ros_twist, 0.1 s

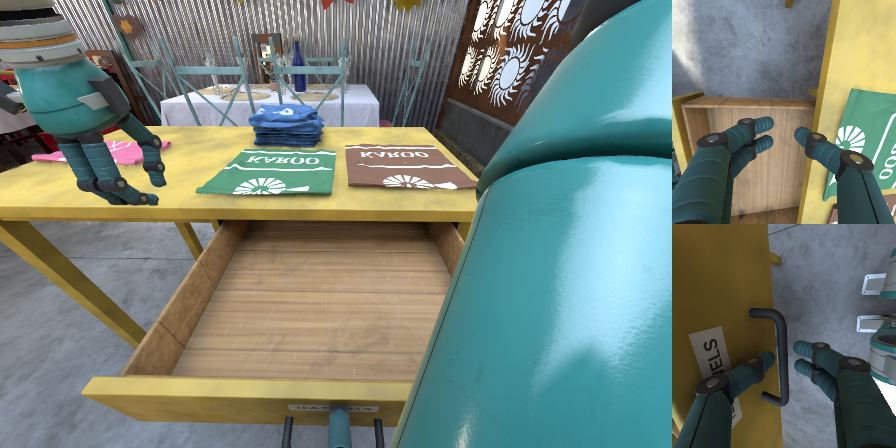R 230 -3 688, 46 1 -89, -89 0 -46, 20, tips 0 -18 145, 12 18 146, -12 19 147. L 475 265 900, 17 0 -99, 99 0 17, 22, tips 0 20 145, 12 -19 146, -12 -19 146. Base. Head 0 38. Camera 194 0 1053, 79 0 -62, 0 -100 0

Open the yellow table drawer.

right_twist: {linear: {x: 0.000, y: 0.000, z: 0.000}, angular: {x: 0.00, y: 0.00, z: 0.00}}
right_gripper: {position: 0.025}
right_thumb: {thumb_x: 0.000, thumb_y: 0.000, thumb_z: 0.000}
right_index: {index_x: 0.000, index_y: 0.000, index_z: 0.000}
right_middle: {middle_x: 0.000, middle_y: 0.000, middle_z: 0.000}
left_twist: {linear: {x: 0.000, y: 0.000, z: 0.000}, angular: {x: 0.00, y: 0.00, z: 0.00}}
left_gripper: {position: 0.022}
left_thumb: {thumb_x: 0.000, thumb_y: 0.000, thumb_z: 0.000}
left_index: {index_x: 0.000, index_y: 0.000, index_z: 0.000}
left_middle: {middle_x: 0.000, middle_y: 0.000, middle_z: 0.000}
cmd_vel: {linear: {x: 0.000, y: 0.000}, angular: {z: 0.00}}
head: {pan: 0.00, tilt: 0.00}
